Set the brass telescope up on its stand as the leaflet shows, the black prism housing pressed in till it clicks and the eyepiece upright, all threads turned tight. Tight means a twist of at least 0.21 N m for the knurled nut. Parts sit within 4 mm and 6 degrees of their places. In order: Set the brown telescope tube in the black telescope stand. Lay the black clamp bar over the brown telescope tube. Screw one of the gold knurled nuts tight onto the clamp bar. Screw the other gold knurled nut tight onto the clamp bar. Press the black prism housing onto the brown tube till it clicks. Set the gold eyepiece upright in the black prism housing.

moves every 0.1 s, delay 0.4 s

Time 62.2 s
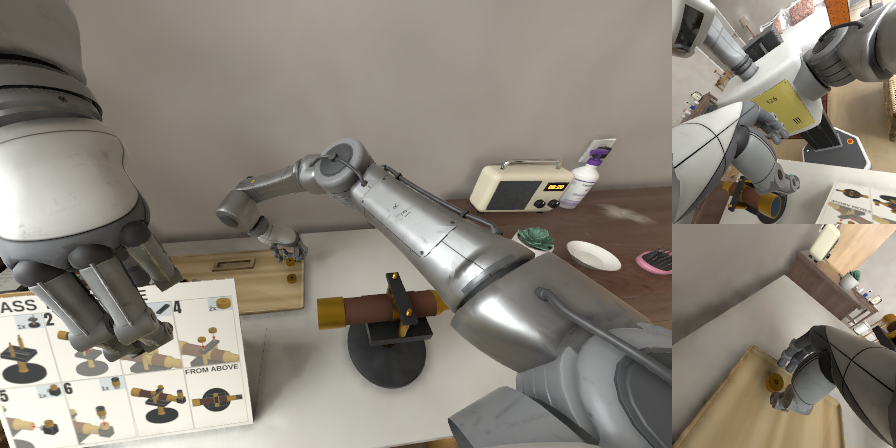C539 R464636376500600500600500510037t514525634i525578635m507579635r489544571e508547344 L456544280500600500435500576059t512486634i526411635m507411635r489456572e368517269 E479539

Rt501504500i500495500m500495500
Rt501504500i500495500
Rt501504500i500497500m500495500
Rt500499500i500500499m500495500
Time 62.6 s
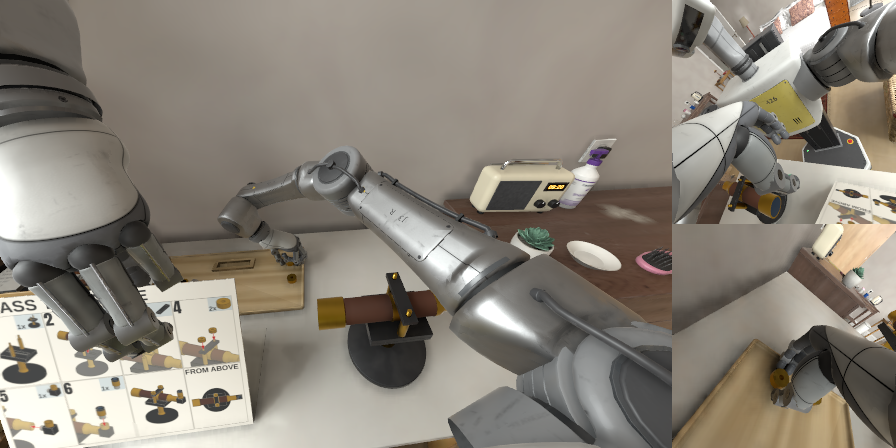C539 R464639376500600500599500511030t515528634i525574635m507574635r489544571e508549344 L456544280500600500435500576059t512486634i526411635m507411635r489456572e368517269 E479539

Rm500495500
Rt501507498i499496499m500499499r500500499
Rt502517496i499492499m500497498r500500497
R502498500t502518495i499491498
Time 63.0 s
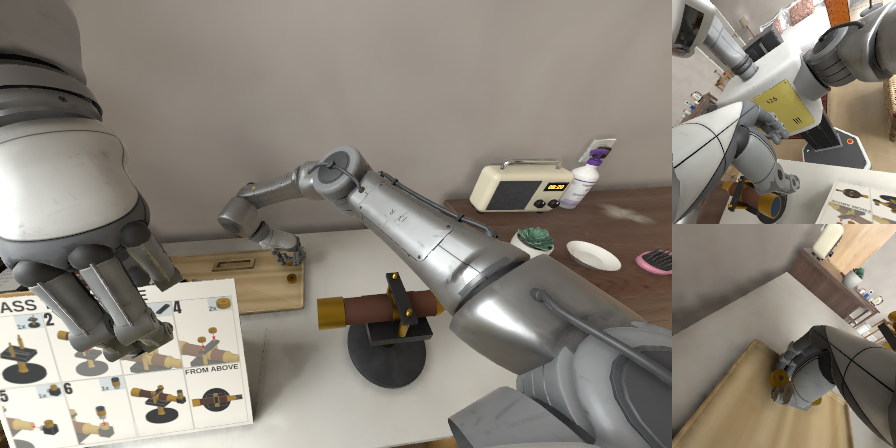C539 R464639376500600500599500511024t515530635i526571636m507569635r489544572e508549344 L456544280500600500435500576059t512486634i526411635m507411635r489456572e368517269 E479539

R502492499t501515496m500495498r500500497
R504485498t501515496i499490497r500500497
R510472493500499500500t501515496i498489497m500494498r500500497
R518460487500498500500t501515496r500500497
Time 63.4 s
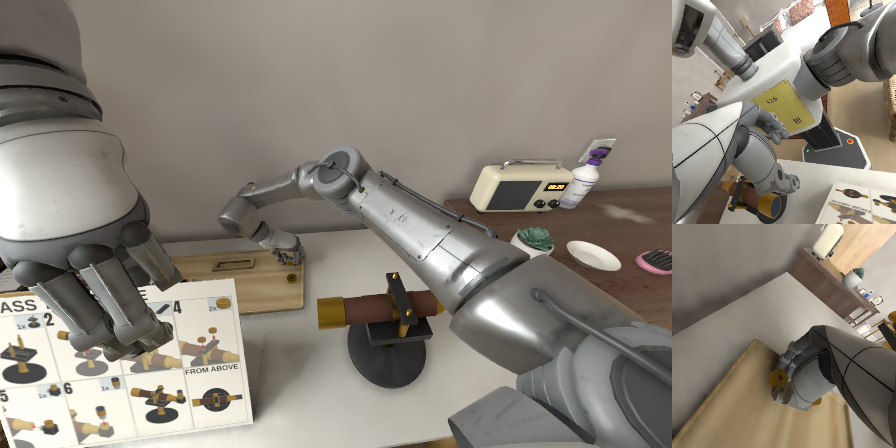C539 R464638376500600500599500511020t516533634i526570636m507567635r489544569e508549344 L456544280500600500435500576059t512486634i526411635m507411635r489456572e368517269 E479539

R527455479500497500500t501518495i498488497r500501497
R535456473499496500500t502520494m499493497r500501497
R540458469499496500500t502521493i498487496r500501497
R541460468499496500500t502520493r500501497e540460501
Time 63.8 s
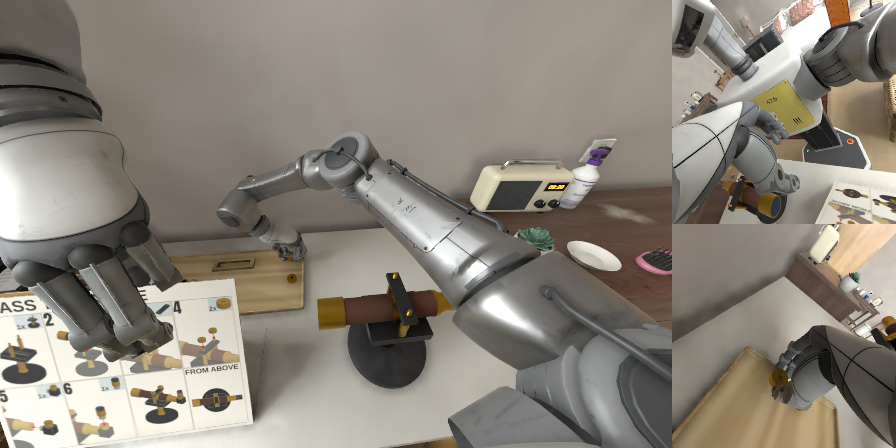C539 R467630374500600500599500512020t516533634i526570635m507567635r489544566e511543345 L456544279500600500435500576059t512486634i526411635m507411635r489456572e368517269 E479539

R542461467499496499500t502520494e539462497
R542463467499497499500t501520494r500501498e539467495
R543464467499497499500t501520494r500501499e540471494
R544465466499496499500t501520493e540472491
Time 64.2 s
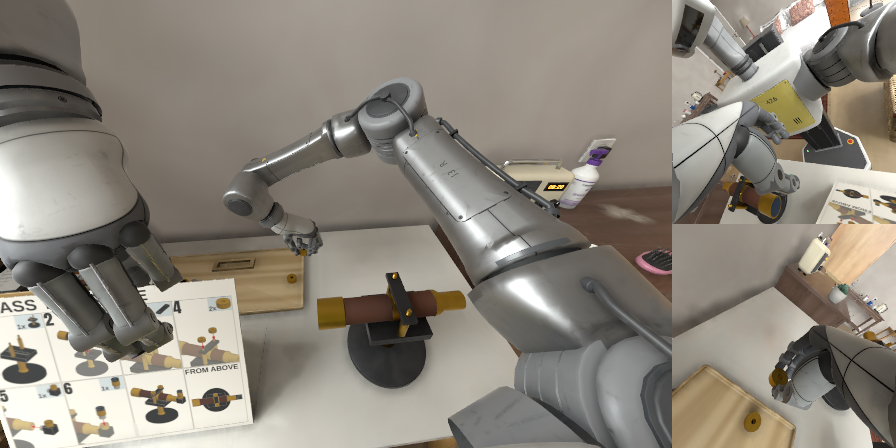C539 R481612362499600501598501518019t516533634i526570636m506567635r489545562e527525348 L456544280500600500435500576059t512486634i526411635m507411635r489456572e368517269 E479539

R545467465498496499500t501520493
R544468465498496499500t501520493
R545469465499496499500t501520493
R545472464499497498500t501520493
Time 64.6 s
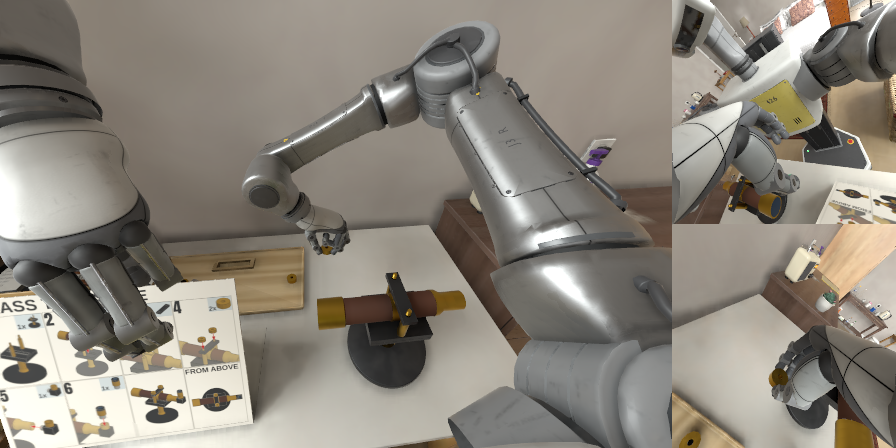C539 R501595347499600501597501525019t516533634i526570636m506567635r489546560e550506345 L456545280500600500435500576059t512486634i526411635m507411635r489456572e368518269 E479539

R543481465499497498500t501520493e537486484
R539490469499497499500t501520494i498486496e531491485
R527499478499498499500t501520494e520499493
R515505488499499499500t501520494
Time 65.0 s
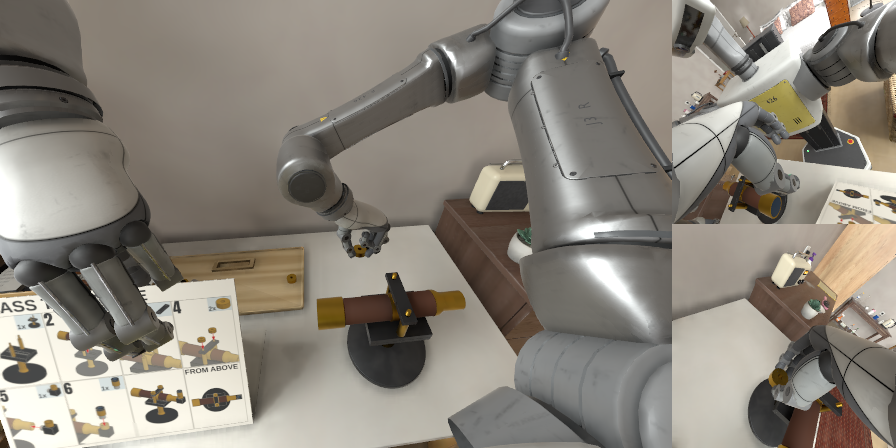C539 R519583332499600501595501530019t516533634i526570636m506567635r489546560e569497338 L456544280500600500435500576059t512486634i526411635m507411635r489456572e368518269 E479539

R506505495t501520493
Rt501520493
Rt501520493i498486495
Rt501520493
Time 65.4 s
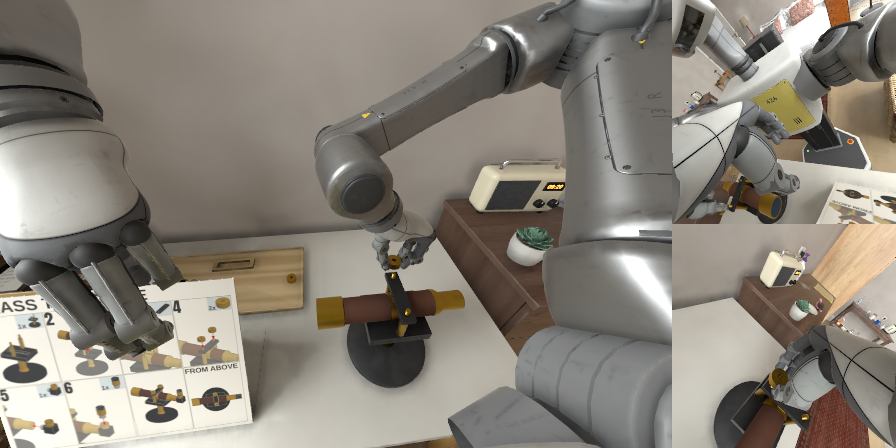C538 R531581323499600500594501534019t516533634i526570636m506566635r489546560e578495335 L456544280500600500435500576059t512486634i526411635m507411635r489456572e367518269 E479539

Rt500520494m500494498
R500500498502500499500t500520494
R499501497505500498500t500520494
R499502496506500498500t500520494
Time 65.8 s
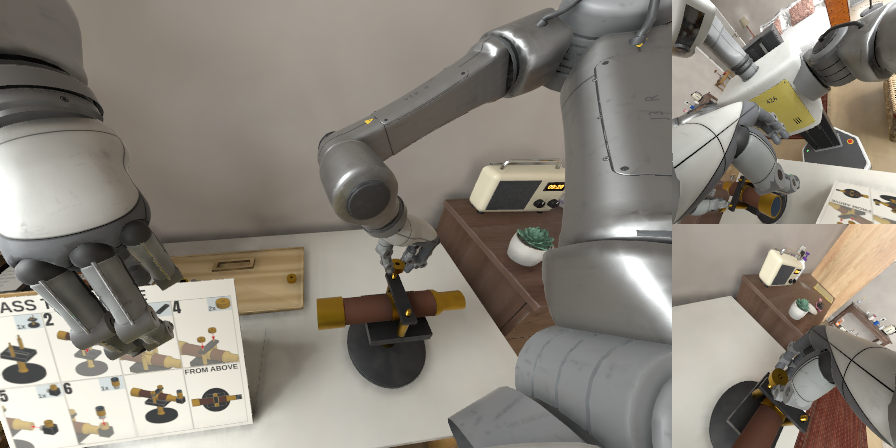C539 R531582322500600500594501533019t516533634i526570636m506566634r489546560e578495335 L456544280500600500435500576059t512486634i526411635m507411635r489456572e368518269 E479539

R499502496505500499500t500520494
R500501497t500520494
R500500498501500500500t500520494
R501502499t500520494m500495498
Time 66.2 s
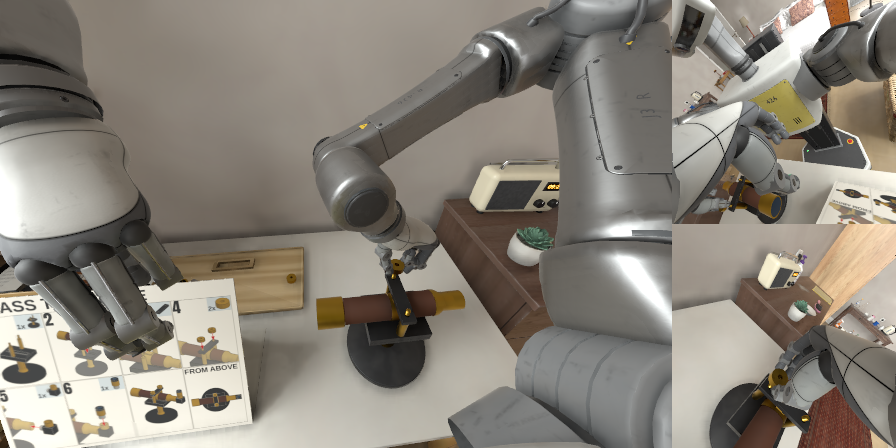C539 R531583322502600505594497533019t516533634i526569635m506566635r489546560e574494335 L456544280500600500435500576059t512486634i526411635m507411635r489456572e368518269 E479539

R500504499t500520494
R500505499t500520493
R500505499t500520494
R501505498t500520494
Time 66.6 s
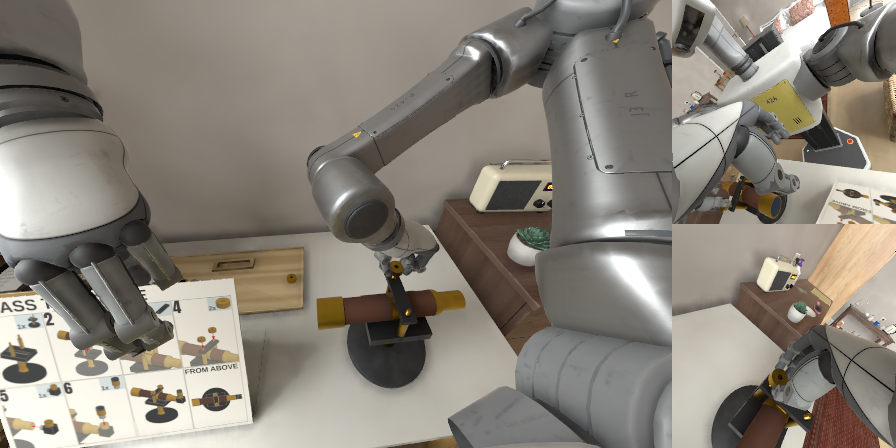C539 R531584322502600508594496533019t516532634i526569635m506566635r489546560e572494336 L456544280500600500435500576059t512486634i526411635m507411635r489456572e368518269 E479539

R501503498t500520494
R500501499t500520494
Rt500520494
Rt500520494
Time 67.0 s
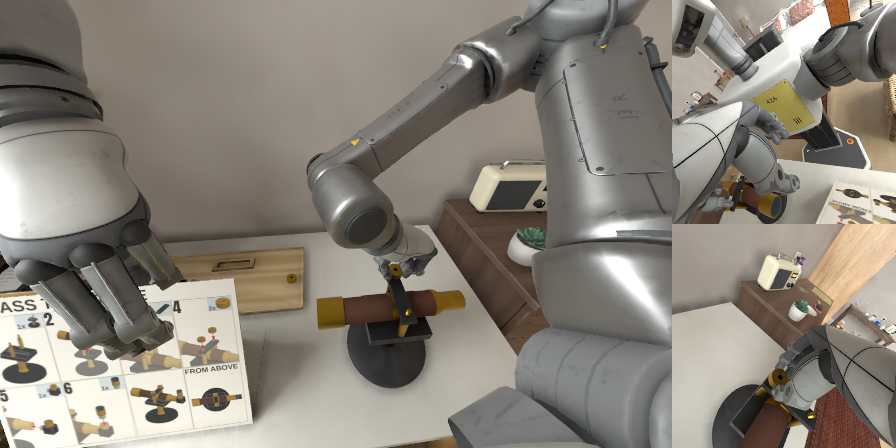C539 R531586321502600508594496533019t516533634i526570635m506566635r489546560e570495337 L456544280500600500435500576059t512486634i526411635m507411635r489456572e368518269 E479539

Rt500519494
R500500499500504500500t500519494
R499500499500524500500t500518494m500495498e497504503
R498500499500547500500t499517495
R497500500500558500500t499516495m500496499e510511504
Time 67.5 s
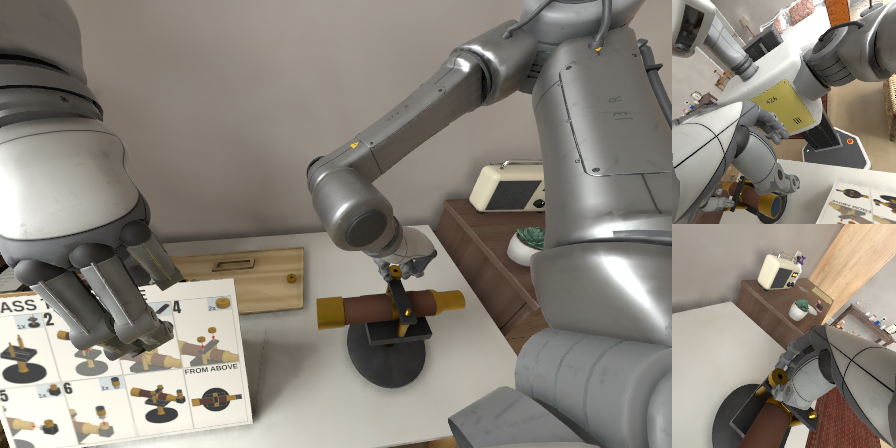C539 R531586322502600508594496533019t516533634i526570635m507567635r489546560e570496337 L456544280500600500435500576059t512486634i526411635m507411635r489456572e368518269 E479539

R498500501500556500500t499512496i498490497m500497499
R499500500501535500500t500504499i499496499m500499499
R500500499500512500500t500500499i500501500m500500499
R500500499500502500500t500499500m500501500
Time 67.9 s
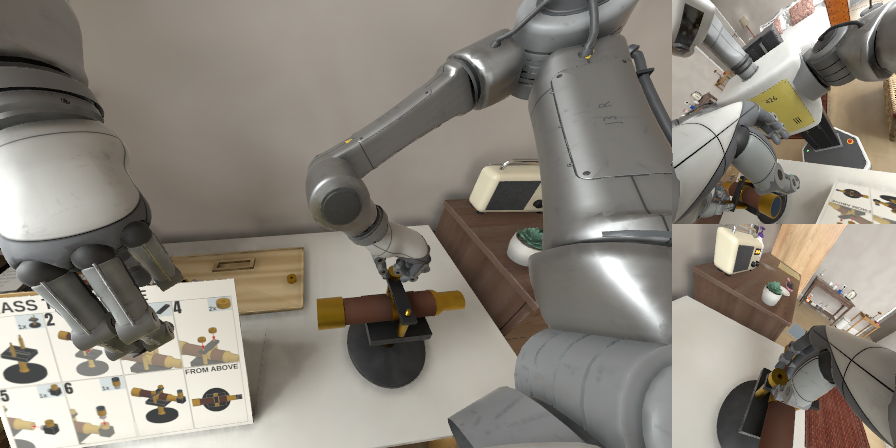C539 R531587322506600505597495477019t516533634i526570635m507567635r489546560e572499339 L456545280500600500435500576059t512486634i526411635m507411635r489456572e368518269 E479539

R499500498500500501500i500501500m500501500
R497500492498500504500i500501500m500501500
R496500488497500507500t500498500i500503500m500503500
R504500492498499506500t499496500i500504499m500506500r500499503
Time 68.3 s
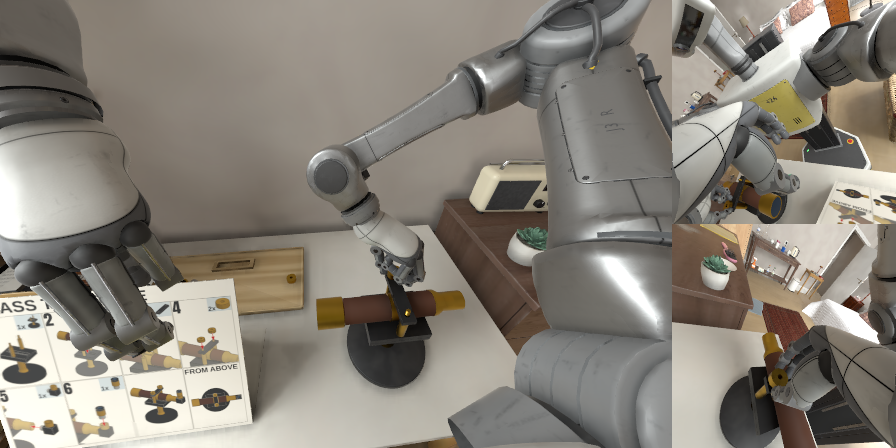C539 R530587322508600503585495448023t515531634i526571636m507568635r489546560e576501339 L456544280500600500435500576059t512486634i526411635m507411635r489456572e368518269 E479539

R515499501499498502500i499503500r500498506
R518499518499498500500i499500500m500504501r500498508
R515499530500498500500r500498507
R504500526500498500500r500499505e502501500
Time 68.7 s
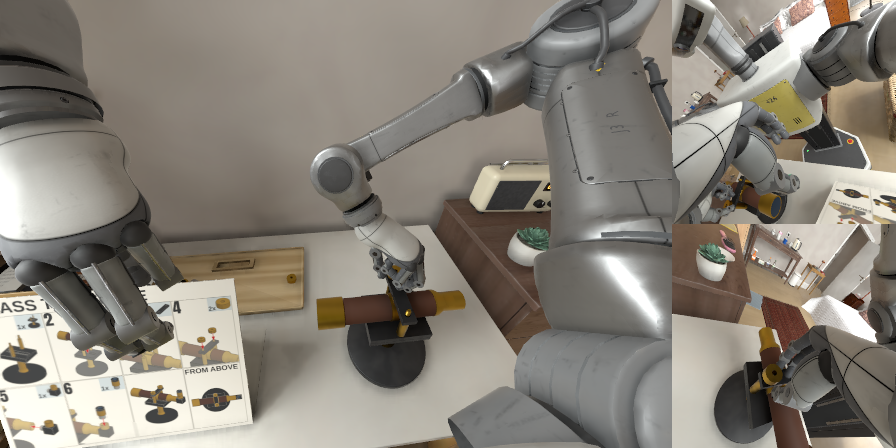C539 R529587319501600501585499448026t515530634i526574636m507570635r489546560e578501338 L456544280500600500435500576059t512486634i526411635m507411635r489456572e368518269 E479539

R490500513500498500500
R479499492501497499500
R477499474r500500501
R485499466501498500500
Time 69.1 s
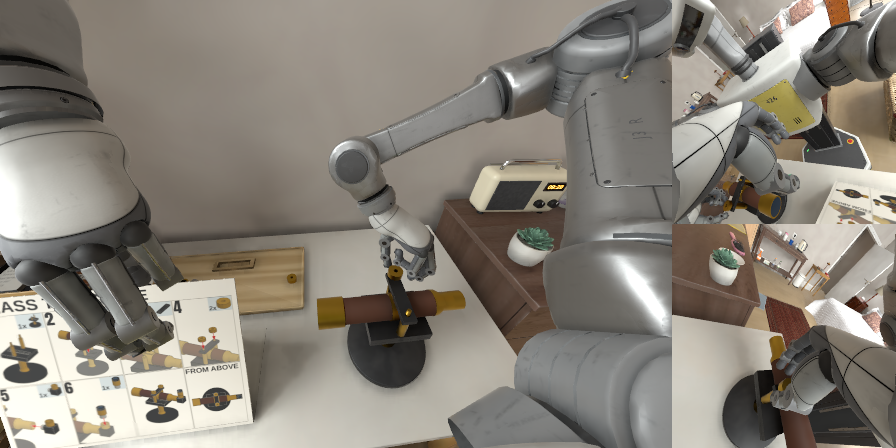C539 R535587327500600500587500450033t514526634i525575635m507575636r489543569e586503336 L456544280500600500435500576059t512486634i526411635m507411635r489456572e368518269 E479539

R496499469500498501500m499492498
R510499486500498501500i499493499m500498499
R521499507500498500500i500498500e522501493
R522500525499498500500e524503493
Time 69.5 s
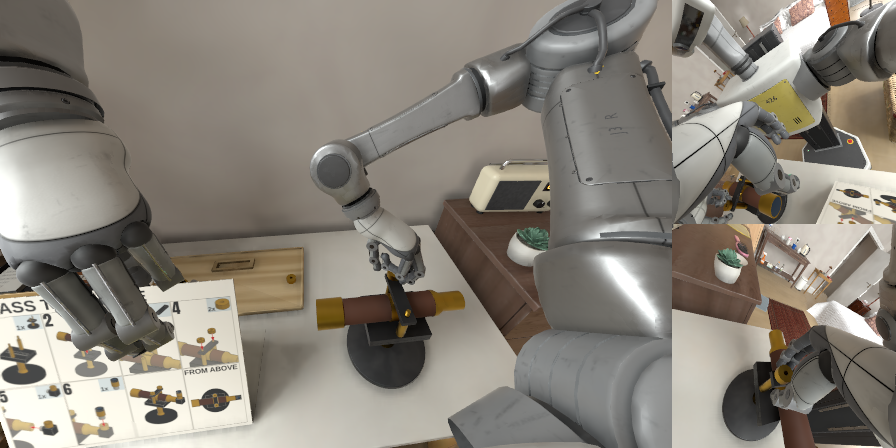C539 R528587323501600500588499453036t515527634i527580636m507578636r489543571e578502339 L456545280500600500435500576059t512486634i526411635m507411635r489456572e368518269 E479539

R514500533499498500500i500501500
R501500526500498500500
R488500512501498500500
R480499490501498499500
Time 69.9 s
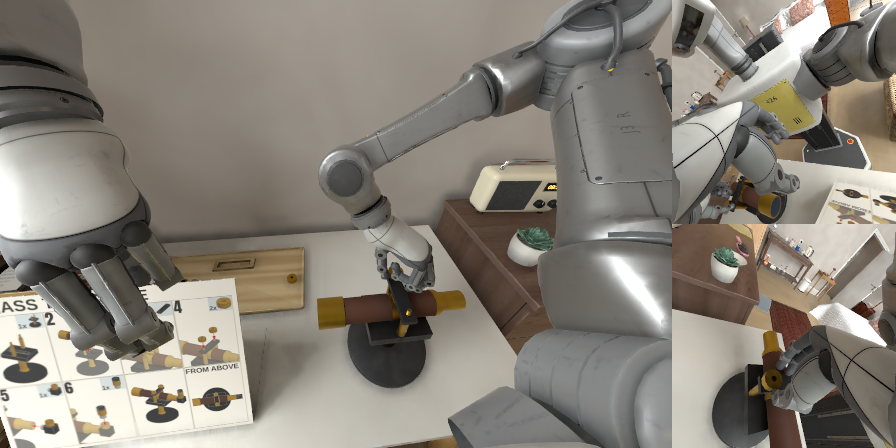C538 R533587322500600500590500457036t514522635i526574636m507574635r489543571e583501337 L456544280500600500435500576059t512486634i526411635m507411635r489456572e368518269 E479539

R479499472501498499500
R488499465500498500500
R498499469500498501500m499492498
R511499487500498501500i499493499m500498500e509498496
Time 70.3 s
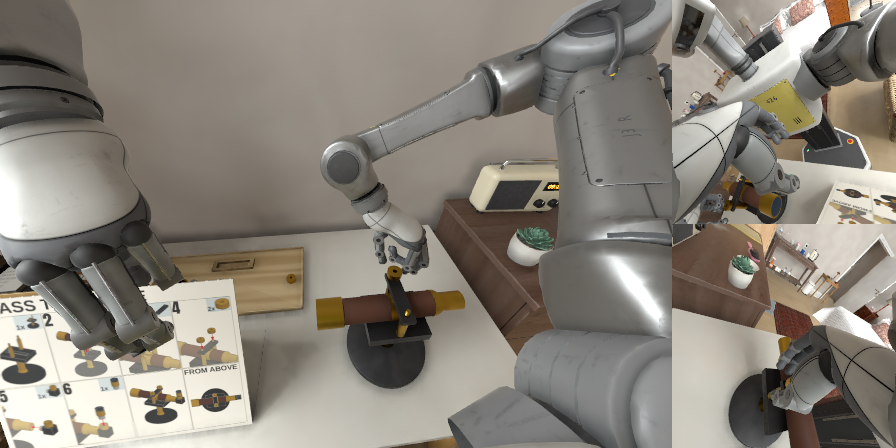C539 R531587329500600500591500459032t515527634i526575635m507575635r489543571e582502337 L456544280500600500435500576059t512486634i526411635m507411635r489456572e367518269 E479539

R520499508500498501500i500498500e522500493
R520500526499498500500e524504494
R512500534500498500500m500501500
R499500527500498499500
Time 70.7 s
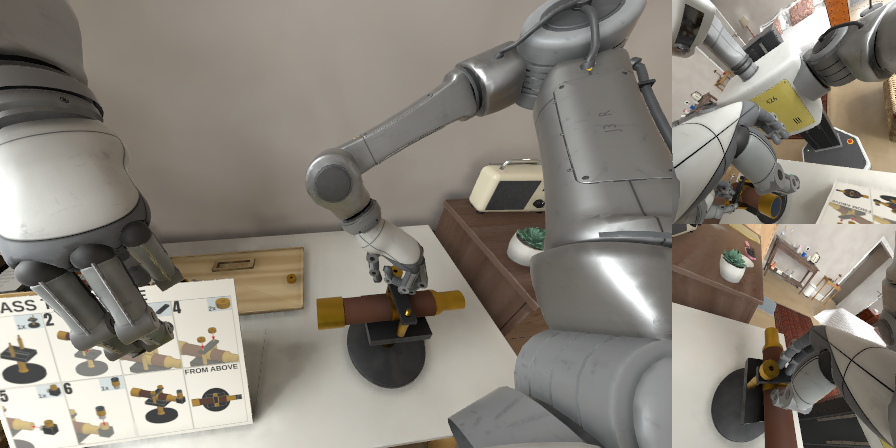C538 R529587317501600501593500463031t515527634i526575635m507574635r489543571e577500339 L456544280500600500435500576059t512486634i526411635m507411635r489456572e368518269 E479539

R487500511500498499500
R480500488501498500500
R481499470501498500500
R491498464501498500500m499496499
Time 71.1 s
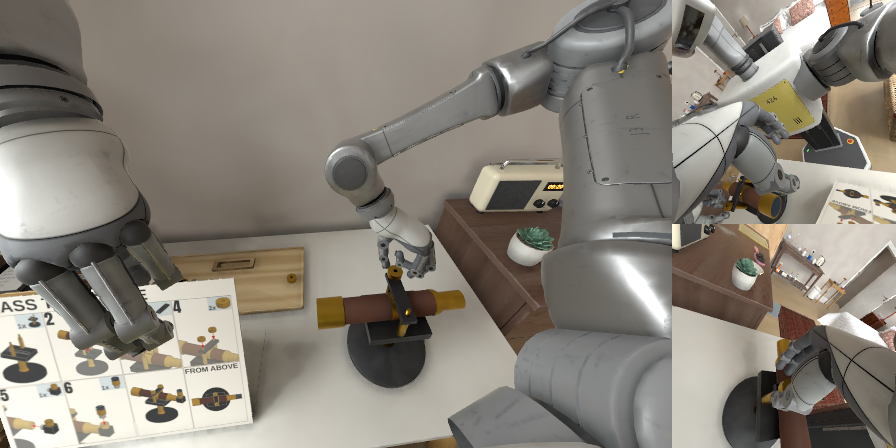C539 R534587329500600500594500465032t515526634i526574636m507575635r489543571e583502337 L456544280500600500435500576059t512486634i526411635m507411635r489456572e367518269 E479539

R501499469500498501500m499492498
R512499488499498501500i498494499e510498496
R519500510499498500500m500499500
R517500527500498500500m500501500
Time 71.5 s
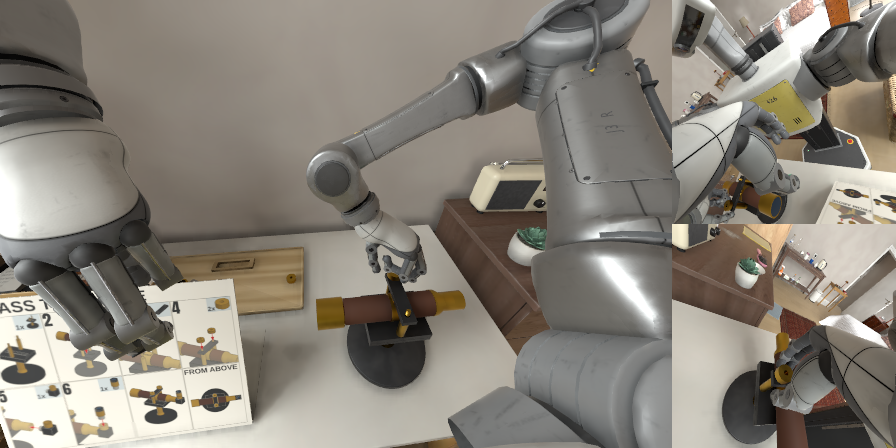C539 R528587322501600500595499468037t515527634i527580636m507579636r489543571e575501339 L456544280500600500435500576059t512486634i526411635m507411635r489456572e368517269 E479539

R509500535500498500500
R497500527500498500500
R486500509500498500500
R482499486501498499500
